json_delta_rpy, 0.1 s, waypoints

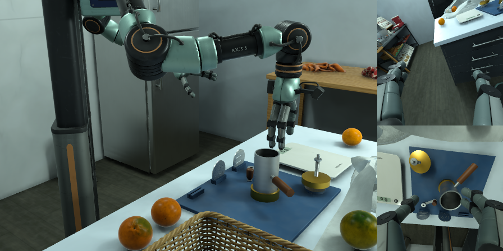R 448 -474 168, 0 0 -100, -63 -78 0, 82, tips 0 -51 145, 12 49 146, -12 49 146. L 393 301 114, 68 -58 -44, -73 -58 -36, 126, tips 0 75 145, 12 -74 147, -12 -74 147. Base. Camera 91 -1343 510, 14 94 -33, 99 -15 -1

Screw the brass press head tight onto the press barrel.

{"right": {"position": {"x": 38.1, "y": 1.1, "z": -0.4}, "rotation": {"roll": -0.2, "pitch": -0.1, "yaw": 45.8}, "grip": 0.66, "thumb": {"thumb_x": 0.0, "thumb_y": 0.1, "thumb_z": 0.0}, "index": {"index_x": 0.0, "index_y": 1.0, "index_z": 0.0}, "middle": {"middle_x": 0.0, "middle_y": 0.9, "middle_z": 0.0}}, "left": {"position": {"x": -1.2, "y": 0.5, "z": 0.1}, "rotation": {"roll": 0.0, "pitch": -0.1, "yaw": 0.0}}, "base": {"forward": -0.2, "left": -0.3, "turn_left": 0.0}}
